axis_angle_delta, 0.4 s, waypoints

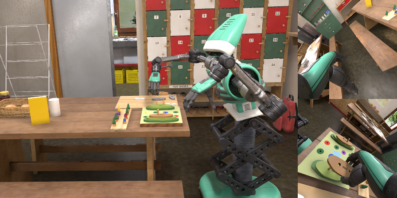R 507 -234 144, 0 0 -100, 19 98 0, 45, tips 15 17 124, 21 77 126, 4 76 125, -13 74 122, -28 73 109. L 374 544 285, -1 0 -100, -100 0 1, 96, tips 15 12 123, 21 -106 124, 4 -106 125, -13 -107 122, -28 -104 102. Base. Camera 626 1753 693, -3 -96 -29, -100 4 -3

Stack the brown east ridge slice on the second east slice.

right position: -0.8 0.4 -1.1; rotation: 0.03 0.04 1.00 6.7; gripper: 3.0; thumb: 0.1 2.5 -0.6; index: -0.1 -1.3 -0.2; middle: 0.0 -0.9 -0.2; ring: 0.0 -0.3 0.0; little: 0.0 0.0 0.0
left position: 0.0 0.0 0.0
